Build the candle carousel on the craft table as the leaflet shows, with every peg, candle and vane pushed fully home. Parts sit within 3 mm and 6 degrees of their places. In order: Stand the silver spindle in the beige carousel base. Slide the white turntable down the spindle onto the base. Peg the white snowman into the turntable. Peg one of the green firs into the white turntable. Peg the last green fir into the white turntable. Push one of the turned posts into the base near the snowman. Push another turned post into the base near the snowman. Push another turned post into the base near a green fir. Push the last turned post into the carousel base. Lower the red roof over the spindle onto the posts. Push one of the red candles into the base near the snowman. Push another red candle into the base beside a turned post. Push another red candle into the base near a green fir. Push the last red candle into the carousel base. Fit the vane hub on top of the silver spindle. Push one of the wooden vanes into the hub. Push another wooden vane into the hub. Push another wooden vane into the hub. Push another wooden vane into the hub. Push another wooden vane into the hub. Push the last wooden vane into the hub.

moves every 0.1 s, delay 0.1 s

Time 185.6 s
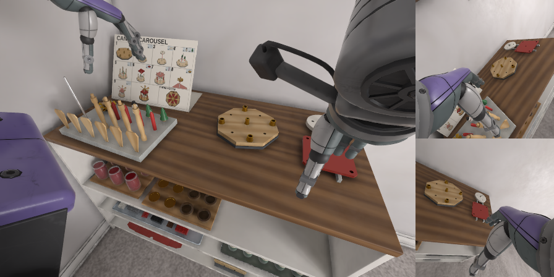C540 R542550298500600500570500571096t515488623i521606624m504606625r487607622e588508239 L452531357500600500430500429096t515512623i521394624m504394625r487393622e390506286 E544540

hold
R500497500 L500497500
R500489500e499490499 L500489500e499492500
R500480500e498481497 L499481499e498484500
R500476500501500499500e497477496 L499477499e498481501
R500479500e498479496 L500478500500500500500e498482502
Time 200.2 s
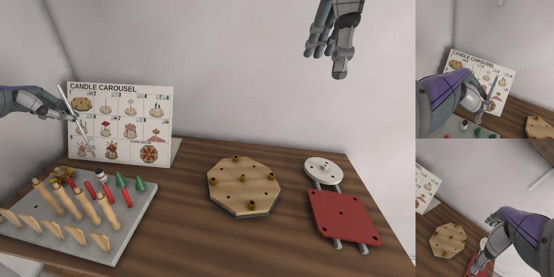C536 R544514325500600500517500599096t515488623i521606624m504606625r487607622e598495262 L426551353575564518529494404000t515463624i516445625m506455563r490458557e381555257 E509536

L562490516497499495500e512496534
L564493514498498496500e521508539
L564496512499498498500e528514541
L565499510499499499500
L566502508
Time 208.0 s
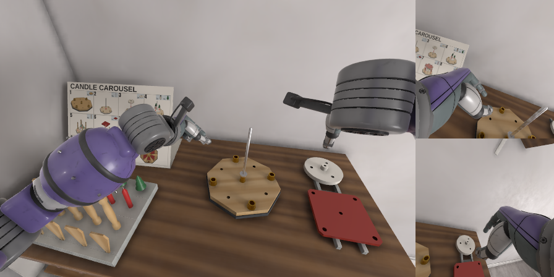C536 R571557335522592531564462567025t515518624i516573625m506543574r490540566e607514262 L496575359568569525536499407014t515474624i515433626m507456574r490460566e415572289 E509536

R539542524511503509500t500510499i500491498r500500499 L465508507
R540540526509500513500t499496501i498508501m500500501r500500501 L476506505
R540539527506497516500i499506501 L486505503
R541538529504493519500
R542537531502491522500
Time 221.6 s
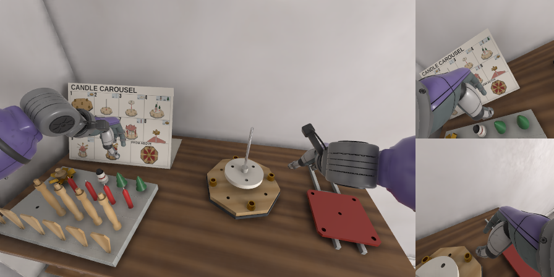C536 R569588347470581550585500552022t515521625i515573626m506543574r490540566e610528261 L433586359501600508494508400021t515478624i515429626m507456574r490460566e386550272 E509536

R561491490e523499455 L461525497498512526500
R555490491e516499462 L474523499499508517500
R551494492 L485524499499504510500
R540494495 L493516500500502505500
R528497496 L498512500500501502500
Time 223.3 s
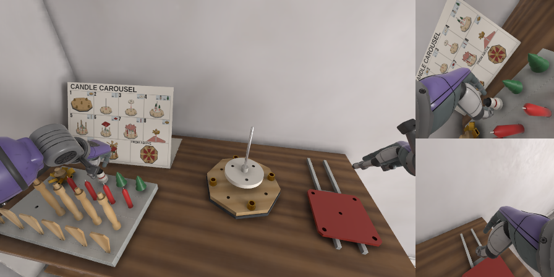C536 R605583341470581550585500552022t515521625i515573626m506543574r490540566e622527234 L415606359467594508476500403021t515478624i515429626m507456574r490460566e384551268 E509536

L499507500t500494500i500506500
Lt500494500i500506500
L500501500t500495500i500506500
Lt500496500i500506500
Lt499496500i500507500
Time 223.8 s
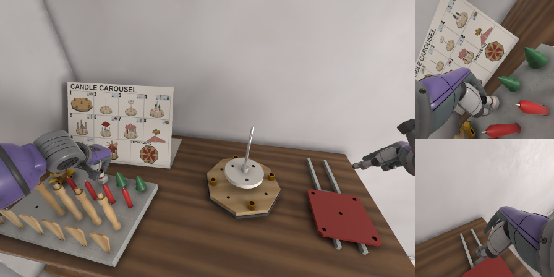C536 R605583341470581550585500552022t515521625i515573626m506543574r490540566e622527234 L414609359467594508476500403011t515472624i516435626m507456574r490460566e385553268 E509536

Lt500498500i500504499
Lt500494498i501507497m500500498r500500499
Lt501491497i502509496m500500497r500500497
Lm500500497
Lt501489498i501509498m500500497r500500497
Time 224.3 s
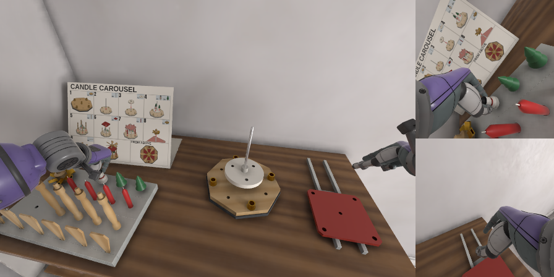C536 R605583341470581550585500552022t515521625i515573626m506543574r490540566e622527234 L414610359467594508476500403009t515471624i516439625m507456573r490460565e385553268 E509536

L500499500m500500497r500500497
L500492500m500500497
L500483500t501491497m500500497r500499497
L502475498
L505468494i502510497m500500497r500499497
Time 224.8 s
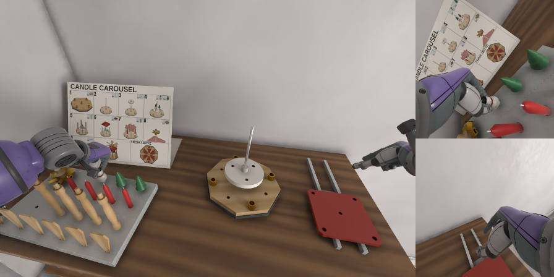C536 R605583341470581550585500552022t515521625i515573626m506543574r490540566e622527234 L414606359467594509476500403009t515470625i515438626m507456568r490459560e384551268 E509536

L513461487
L522455480m500500497r500499498
L530455475501502502500
L536457473502505504500e500489505
L542460472502508506500m500499499r500499499
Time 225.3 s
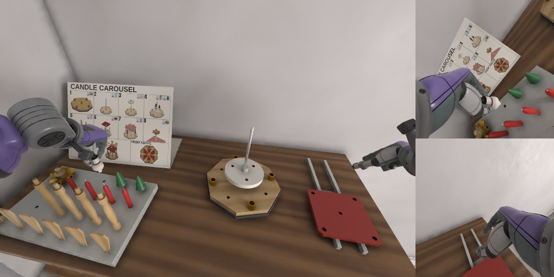C536 R605583341470581550585500552022t515521625i515573626m506543574r490540566e622527234 L423585351466593510475501403009t515471624i516439626m507456564r490458557e382545267 E509536

L546465473501510506500
L551470476501511506500
L555475478501512507500
R500500500 L560480481500513507500
L561485486499513505500
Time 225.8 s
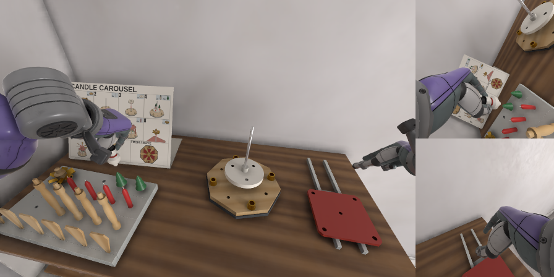C536 R605583341470581550585500552022t515521625i515573626m506543574r490540566e622527234 L448567337459589521457501410009t515471624i516439626m507455563r490457556e390546279 E509536

L563491490499514504500e545495543
L564497494498514503500e541481537
L562503499497514502500e542486531
L563508503496514500500e546498526
L559514507495513498500e543507519
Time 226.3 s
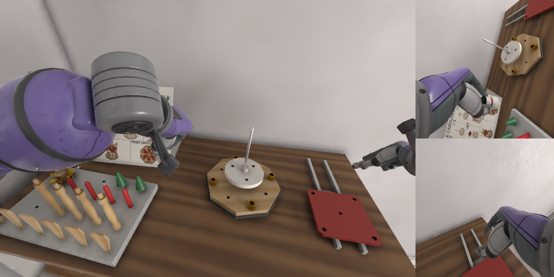C536 R605583341470581550585499552022t515521625i515573626m506543574r490540566e622527234 L481563332458586530436495423009t515471624i516439626m507455563r490457556e414544300 E509536

L558517511495513497500t502490498e540509514
L556522515495512496500e537513509
L554525518495511495500e533513506
L550529520496510494500e532520502
L547531522496509493500e531523499
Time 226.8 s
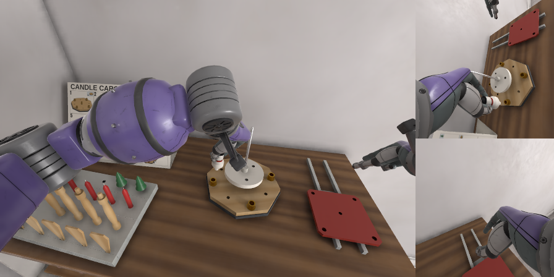C536 R605583341470581550585499552022t515521625i515573626m506543574r490540566e622527234 L512573338468590529421491440009t516471624i516439626m507455563r490457556e436548307 E509536

L538529521497507494500
L529527518498505495500
L517522512499503496500
L507515506500502498500
L502511502
